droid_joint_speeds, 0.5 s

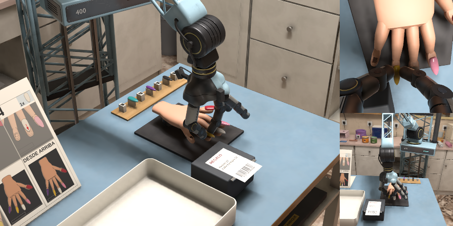R joints 22 51 30 90 -27 47 -79, 797 -4 891, -1 7 -100, -11 99 7, 6, tips 0 -15 175, 30 109 169, 0 14 178, -30 115 165. Torso joints 525. Camera 1778 -735 1751, -71 45 -55, 54 84 -2

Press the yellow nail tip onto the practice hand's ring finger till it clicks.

[0.15, 0.07, 0.13, -0.04, 0.12, 0.03, -0.16, 1.00, 0.000, 0.000, 0.000, 0.000, 0.000, 0.000, 0.000, 0.000, 0.000, 0.000, -0.002, 0.002, 0.000]
